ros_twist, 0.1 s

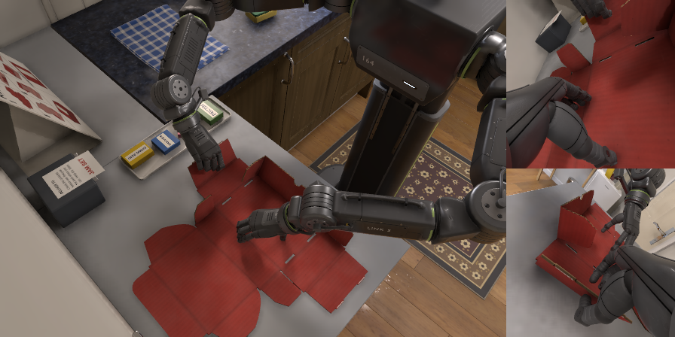R 536 -186 36, 1 9 -100, 6 99 9, 10, tips 14 22 91, 15 54 92, 5 36 62, -9 34 56, -18 33 50. L 569 22 14, 1 -1 -100, -53 85 -2, 77, tips 13 4 104, 17 -85 105, 3 -86 105, -10 -86 102, -24 -85 87. Base. Camera 886 275 841, -42 -39 -82, -70 71 2

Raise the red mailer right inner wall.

right_twist: {linear: {x: -0.005, y: 0.001, z: 0.016}, angular: {x: -0.06, y: 0.00, z: 0.00}}
right_gripper: {position: 0.014}
right_thumb: {thumb_x: -0.004, thumb_y: -0.010, thumb_z: -0.009}
right_index: {index_x: -0.001, index_y: 0.010, index_z: -0.014}
right_middle: {middle_x: 0.000, middle_y: 0.000, middle_z: 0.000}
right_ring: {ring_x: 0.000, ring_y: 0.000, ring_z: -0.016}
right_little: {little_x: 0.000, little_y: 0.000, little_z: 0.000}
left_twist: {linear: {x: 0.000, y: 0.000, z: 0.000}, angular: {x: 0.00, y: 0.00, z: 0.00}}
left_gripper: {position: 0.076}
left_thumb: {thumb_x: 0.000, thumb_y: 0.000, thumb_z: 0.000}
left_index: {index_x: 0.000, index_y: 0.000, index_z: 0.000}
left_middle: {middle_x: 0.000, middle_y: 0.000, middle_z: 0.000}
left_ring: {ring_x: 0.000, ring_y: 0.000, ring_z: 0.000}
left_little: {little_x: 0.000, little_y: 0.000, little_z: 0.000}
cmd_vel: {linear: {x: 0.000, y: 0.000}, angular: {z: 0.00}}
